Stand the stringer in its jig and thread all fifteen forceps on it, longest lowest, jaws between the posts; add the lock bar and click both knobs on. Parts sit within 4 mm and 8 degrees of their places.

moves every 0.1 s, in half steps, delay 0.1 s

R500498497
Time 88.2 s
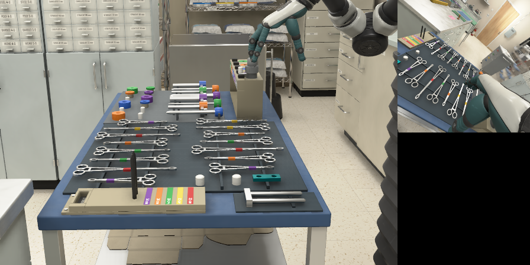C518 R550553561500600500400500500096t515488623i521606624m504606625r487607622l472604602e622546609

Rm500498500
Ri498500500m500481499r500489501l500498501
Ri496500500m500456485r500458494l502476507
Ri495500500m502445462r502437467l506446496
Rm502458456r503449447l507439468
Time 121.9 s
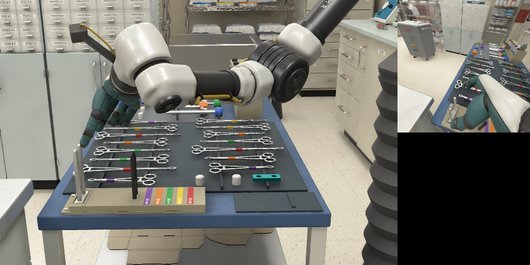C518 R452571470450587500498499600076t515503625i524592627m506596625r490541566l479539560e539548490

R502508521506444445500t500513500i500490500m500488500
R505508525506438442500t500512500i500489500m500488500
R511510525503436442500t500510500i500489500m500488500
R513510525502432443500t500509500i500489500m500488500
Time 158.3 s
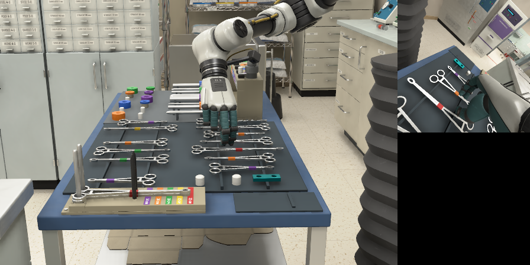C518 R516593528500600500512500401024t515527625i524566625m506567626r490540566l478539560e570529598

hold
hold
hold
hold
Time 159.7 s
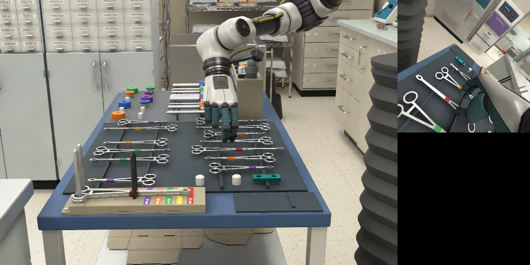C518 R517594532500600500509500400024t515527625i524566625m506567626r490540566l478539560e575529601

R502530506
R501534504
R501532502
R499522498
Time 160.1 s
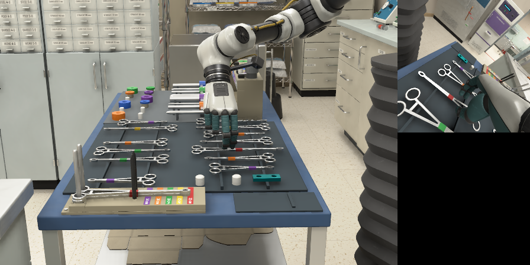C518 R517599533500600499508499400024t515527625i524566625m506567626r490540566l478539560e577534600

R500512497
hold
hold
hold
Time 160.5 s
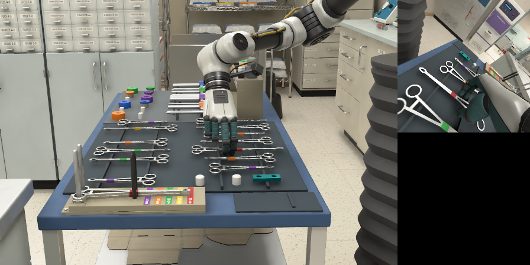C518 R517602533500600500508500400024t515527625i524566625m506567626r490540566l478539560e579538598

Rt500506500i500496501m500495500
hold
Rt500506500i500495500m500494500
Rt500506500i500493500m500494500
Rt500505500i500493500m500494500
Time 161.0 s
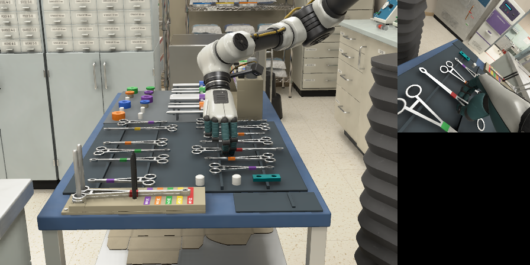C518 R517602533500600500508500400013t515533625i524562626m506561626r490540566l478539560e579538598

Rt500501500i500494500m500499500
Rt500505498i499497499m500498499
Rt501512496i499496498m500495497r500501498l500501498
Rt502518494i498494497m499492497r500500497l501500497
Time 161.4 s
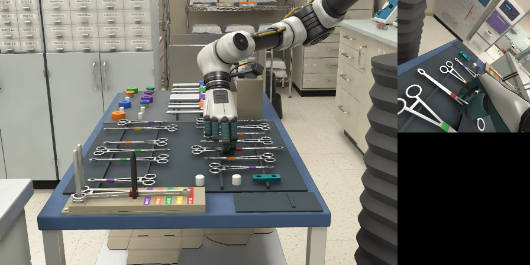C518 R517602533500600500508500400010t515534625i524557626m506559626r490540566l478539560e579538598

Rt502518494i498493497m499492496l501501497
R502496499i498492497r500500497l501501497
R502492499m500492496r500500497
R499480498r500500497l500500498
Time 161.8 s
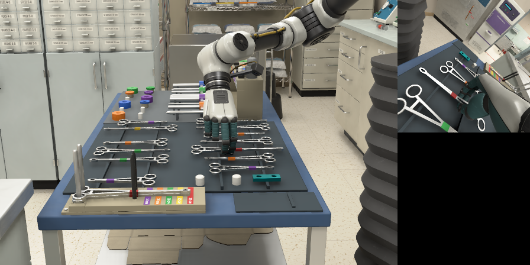C518 R517602533500600500508500400008t515535625i523558626m506558625r490540562l479540556e579538598

R494466502500502500500t501517494i499492497r500500497l500500498
R480450514500504500500
R459440529500508500500r500501497l500501498
R437438546500510500500
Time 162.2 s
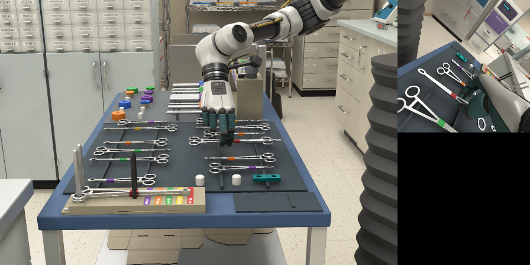C518 R515596535500600499506499400008t515535625i523557625m507558625r490540559l479540554e576531601

R415440561500514500500
R403442571500516500500r499501498l500501498
R397442577500516500500
R397444577500516500500
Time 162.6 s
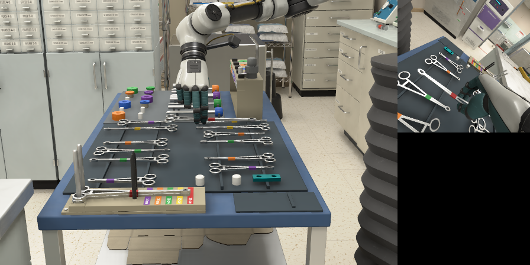C518 R499585546500600499497499400008t515535625i524557625m507558625r490541557l478541551e569520602

R397444577501516502500r500502499
R406448572503516500500
R418454561503514500500
R441466545502510499500
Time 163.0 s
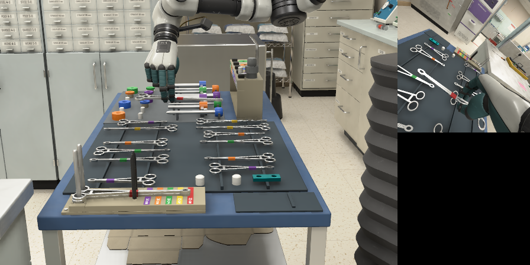C518 R480576561500600499487499401008t515535625i524557625m507558625r490543555l478542551e561524594

R465478524
R486488512
hold
R503496500501502502500
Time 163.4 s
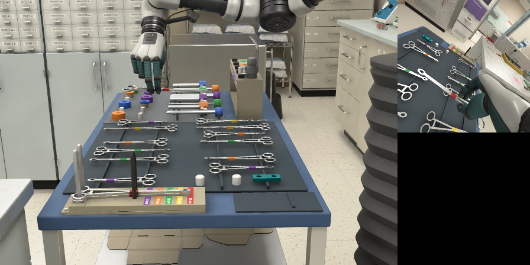C518 R473572565501600499484499401008t515535624i524557625m507558625r490543555l478542551e554526586

hold
hold
B500501501
B504505511
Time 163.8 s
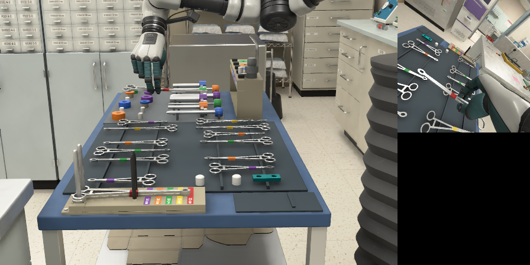C518 R473572566500600500483500401008t515535624i524557625m507558625r490543555l478542551e554526586

B509512528
B515521546
B518527557
B520529562
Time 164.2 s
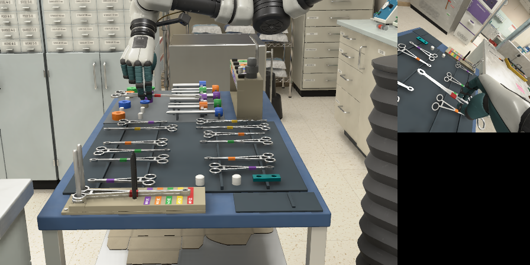C518 R469572550500600499490499401008t515535625i524557625m507558625r490543555l478542551e548526576

B518527557
B515521545
B508511524
hold
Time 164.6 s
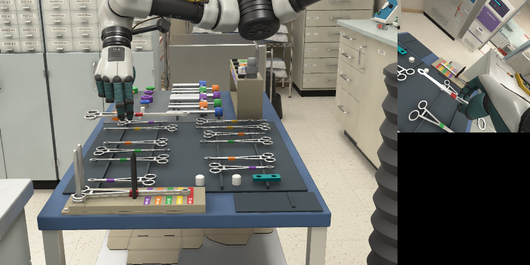C518 R462572505500600500507500400008t515535624i524557625m507558625r490543555l478542551e536526547

hold
hold
hold
hold
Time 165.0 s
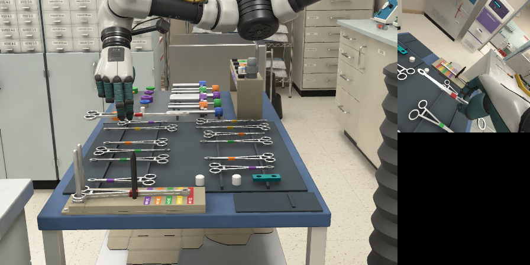C518 R462573507500600499507499400008t515535624i524557625m507558625r490543555l478542551e535526545

hold
hold
hold
hold
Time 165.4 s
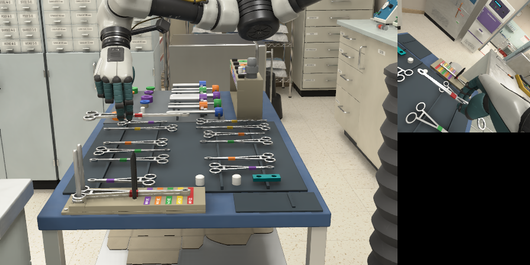C518 R462572505500600500507500400008t515535624i524557625m507558625r490543555l478542551e535526545

hold
hold
hold
hold
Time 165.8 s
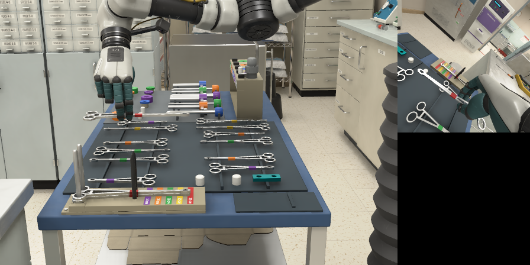C518 R462572506500600500507500400008t515535624i524557625m507558625r490543555l478542551e535526545

hold
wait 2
R503496495
R503496485
R503492463500502500500
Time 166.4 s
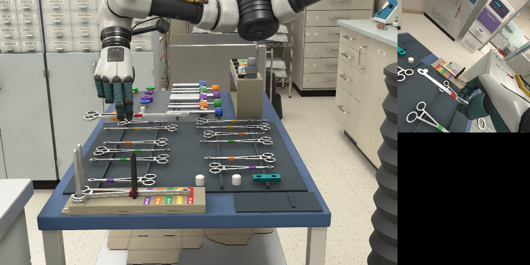C518 R462572506500600500507500400008t515535624i524557625m507558625r490543555l478542551e535526545

R505490441
R504486415500502500500
R504484400500502500500
R504484390500504500500
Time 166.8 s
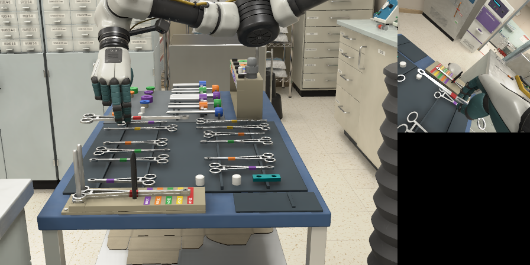C518 R462572496500600500506500400008t515535624i524557625m507558625r490543555l478542551e535529539

R503486392
R504498402500504500500
R504512421
R504540446
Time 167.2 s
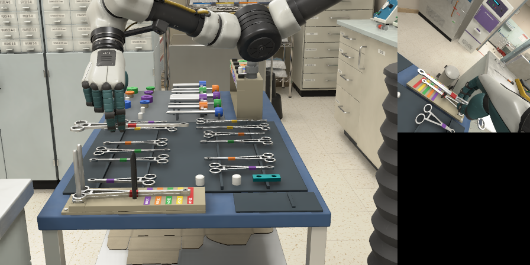C518 R462570476501600500504500400008t515535624i524557625m507558625r490543555l478542551e533535524

R504562471
R504582489
R503588497
R504582502500502503500
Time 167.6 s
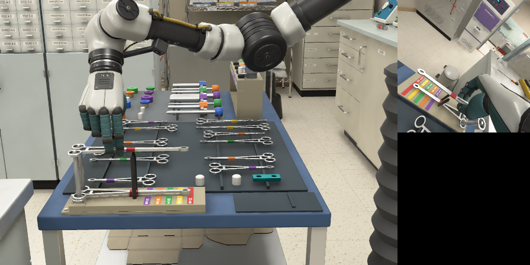C518 R462581469501600500503500400008t515535624i524557625m507558625r490543555l478542551e534538516

R506572500
R504554502
R503536500
R503516500
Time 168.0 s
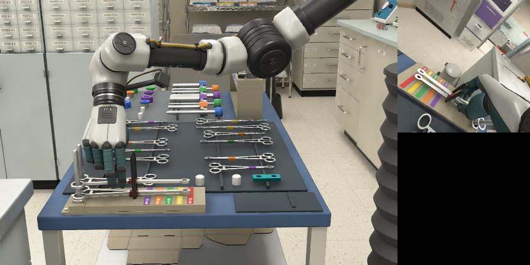C518 R463596469500600500502500400008t515535624i524557625m507558625r490543555l478542551e536541512

R504506499
hold
hold
hold
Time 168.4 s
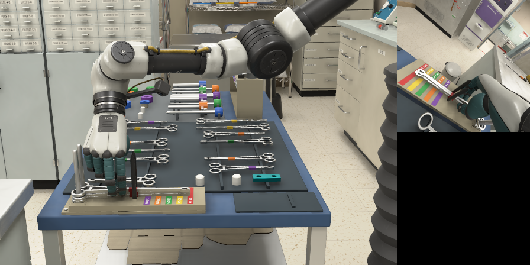C518 R462598469500600500502500400008t515535624i524557625m507558625r490543555l478542551e536541511

R503496500
Rt502513496i499495498m499493497
Rt501504499i500498499m500498499
Rt500499500i500501500m500501500
Rt500497500i500503500m500503500
Rt500495500i500505500m500505500
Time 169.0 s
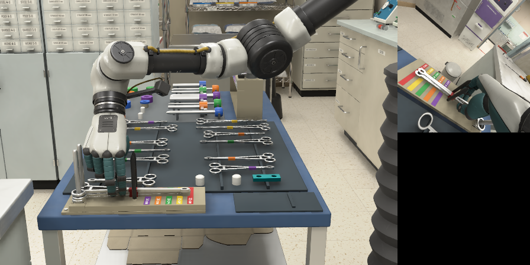C518 R462598469500600500502500400009t515535625i524558625m506559626r490543555l478542551e536541511

R504490499t500492500i500508500m500508500r500498504l500498504
R504482499t500494500i500506500m500505500l500499503
R503460500t500497500i500503500r500498507l501498506
R504436502r500500504
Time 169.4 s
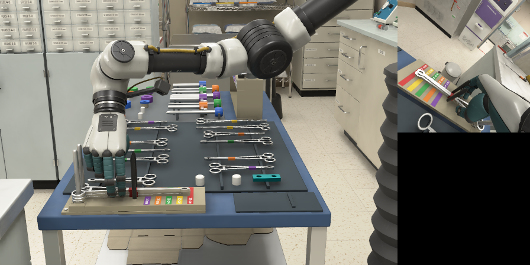C518 R462597469500600500502500400024t515527625i524566625m506567626r490542559l478540553e536541511

R501408504500504500500t500501500r500500502l500500503
R499396508500510500500r500500502l500500502
R491408521500526500500r500500502l500500502
R482436534500544500500
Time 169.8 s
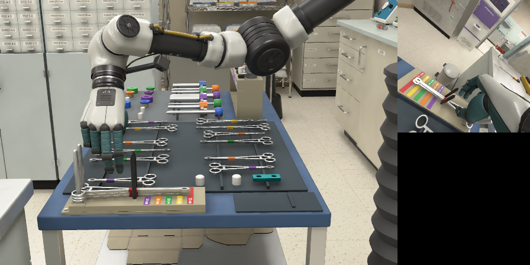C518 R462583470500600500500500400024t515527625i524566625m506567626r490541563l478540557e535540517

R470472554500564500500r500500502
R463496571500578500500
R462512582500588500500r500499501
R464516588500590500500r500499501
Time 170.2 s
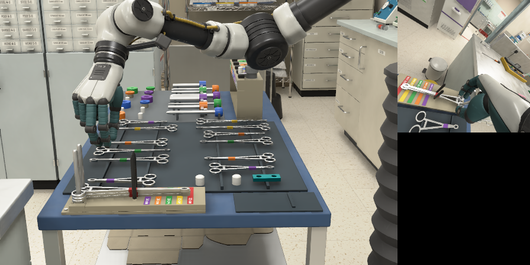C518 R457576478500600500464500407024t515527625i524566625m506567626r490541565l478539559e537539529

R468516595500592500500
R472516603500592500500
R479516609500592500500
R485518612501592502500
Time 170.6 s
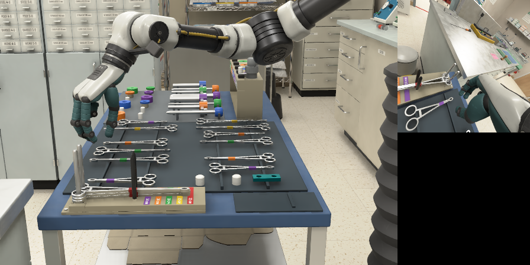C518 R450580496500600500419500442024t515527625i524566625m506567626r490540566l478539559e542539542

R493518619501594502500
R500518623501594502500
R509516626500592500500
R516516628500592500500
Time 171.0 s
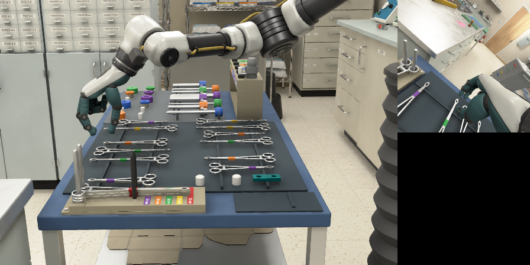C518 R447583515500600500401500489024t515527625i524566625m506567626r490540566l478539559e547537552

R523516630500592500500
R530518629500592500500
R539518627500592500500
R545518627502594499500
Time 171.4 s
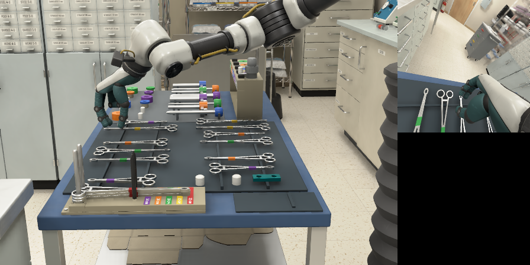C518 R451587542500600499415500552024t515527625i524566625m506567626r490540566l478539559e549532559

R552516624502592499500
R555516618502590499500
R552512602502580499500
R547510581500566500500
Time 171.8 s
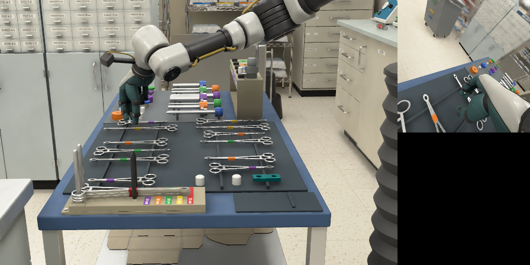C518 R458591562500600499452500588024t515527625i524566625m506567626r490540566l478539559e549529562

R533504551500544500500
R522502529502526499500
R511498509
hold
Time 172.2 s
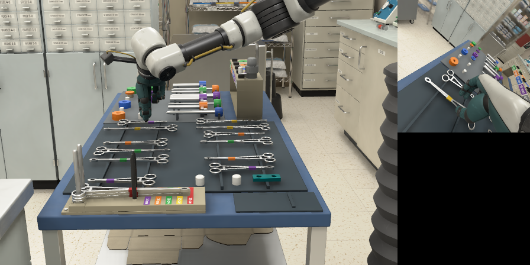C518 R465593577500600500490500600024t515527625i524566625m506567626r490540566l478539559e549528562

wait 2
R504496499
R504498499
R504502499
R503512497
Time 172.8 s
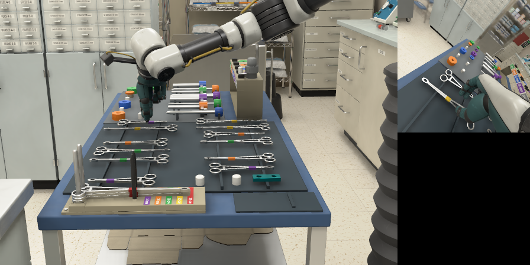C518 R466594578500600500491500600024t515527625i524566625m506567626r490540566l478539559e549529561

R503524497
R503532497
R503534497500502503500
R503526497
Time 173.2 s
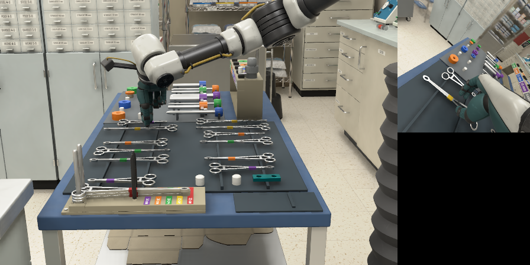C518 R466598578500600500491500600024t515527625i524566625m506567626r490540566l478539559e549533558

R504514499
R504504499500500500500
R504498499
hold
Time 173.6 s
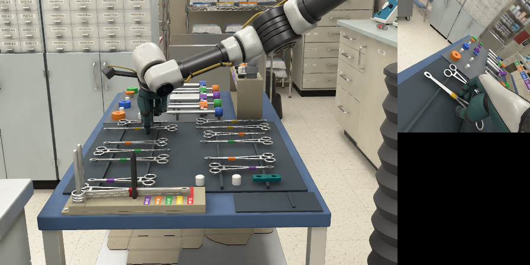C518 R466602578499600500492500600024t515527625i524566625m506567626r490540566l478539559e549536555

hold
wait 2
R504494499
R504492499
R504492499
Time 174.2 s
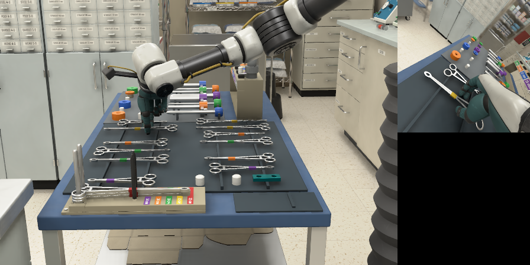C518 R466602577500600500492500600024t515527625i524566625m506567626r490540566l478539559e549537555

hold
hold
Rt500506500i500495500m500494500
hold
Rt500506500i500495500m500494500
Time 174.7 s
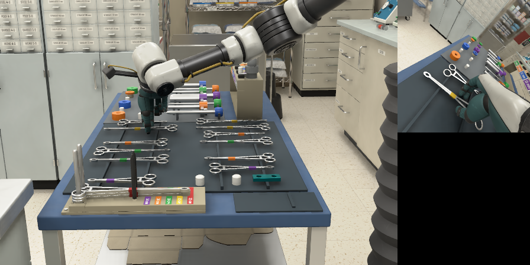C518 R466602578500600500492500600022t515528625i524565626m506566626r490540566l478539559e549536556

Rt500506500i500494500m500494500
Rt500505500i500495500m500494500
Rt500501499i500494499m500499499
Rt500506498i499498499m500497498
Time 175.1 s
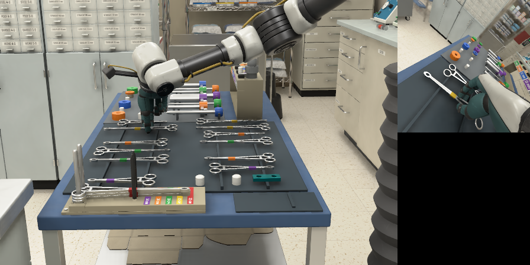C518 R466602578500600500492500600011t515534625i524559626m507560626r490540566l478539559e549536556

Rt501513496i499496498m499495497r500500498l501500499
Rt502519494i499495498m499492497r500500497l501500497
Ri499493498m499491497
Rm500491496r500500497
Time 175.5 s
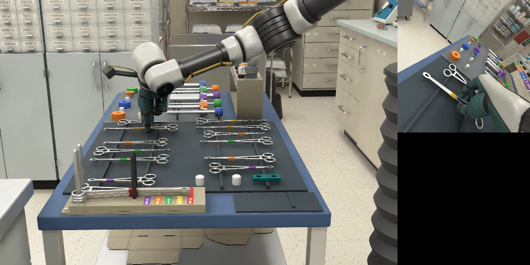C518 R466602578500600500492500600009t515535625i524558625m506559626r490540565l479539558e549536555

R504492499i498492497r500500497l500500498
R504486499l501501498
R503472497500496500500t501517494r500500497l501501498
R499460493500492500500l500501498
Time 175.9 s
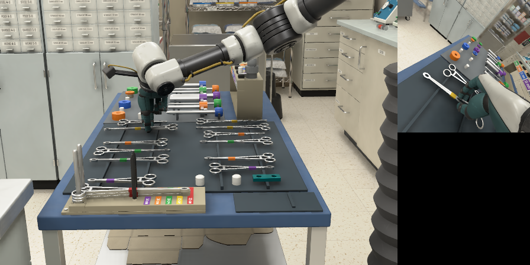C518 R466601578500600500492500600008t515535625i524558625m507559626r490540561l479540555e549536556

R486450480500476500500r500501497l500500498
R475450464500458500500
R462458443500436500500r500501498l500501498
R455468428500424500500
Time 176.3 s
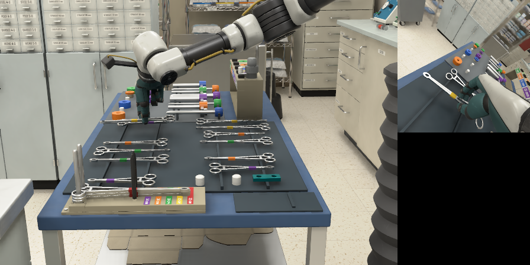C518 R463594574500600500479500598008t515535625i523558625m507559626r490541558l479540553e549529562

R452472418500414500500
R452472412500412500500r499501499
R457474408498410501500
R464476408498410501500
